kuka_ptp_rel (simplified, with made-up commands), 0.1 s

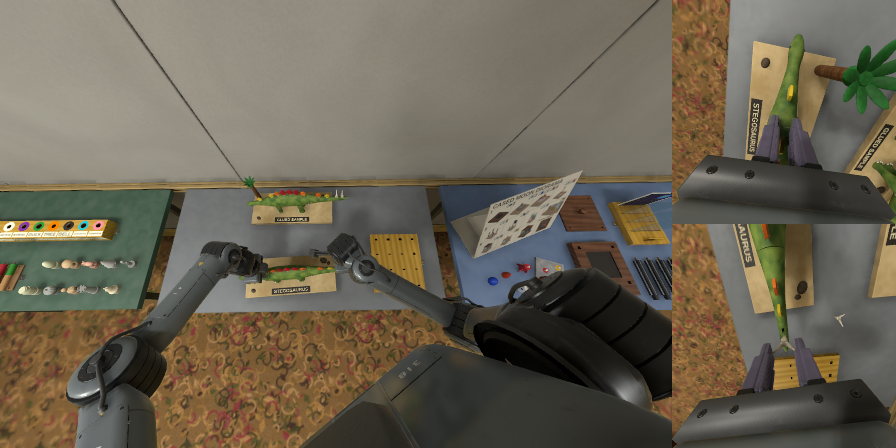R joints -12 8 -26 110 16 -96 129, 329 -135 193, 0 0 -100, 89 -46 0, 31. L joints 59 18 -100 63 -59 -17 13, 479 129 126, 1 0 -100, 87 -49 0, 18. Torso joints 708. Base. Camera 207 -31 997, 30 -20 -93, -56 -83 0

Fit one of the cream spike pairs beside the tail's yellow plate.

R: PTP_REL {A1 -0.14, A2 -0.30, A3 -0.02, A4 -0.75, A5 0.31, A6 0.74, A7 0.28}
R: GRIP(0.5)
L: GRIP(17.3)
